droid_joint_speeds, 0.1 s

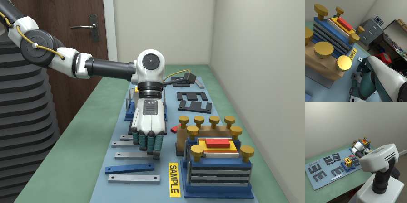R joints 34 30 45 -12 -84 94, 434 -617 24, 0 0 -100, -35 -94 0, 15, tips 17 26 106, 17 68 107, 6 43 74, -10 40 66, -21 39 59. Torso joints 385. Base. Camera 266 -1097 398, 29 86 -41, 95 -32 -1

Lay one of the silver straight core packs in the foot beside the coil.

[0.00, 0.00, 0.00, 0.00, 0.00, 0.00, 0.84, 0.000, 0.000, 0.000, 0.000, 0.000, 0.000, 0.000, 0.000, 0.000, 0.000, 0.000, 0.000, 0.000, 0.000, 0.000, 0.000, 0.000, 0.000, 0.00]
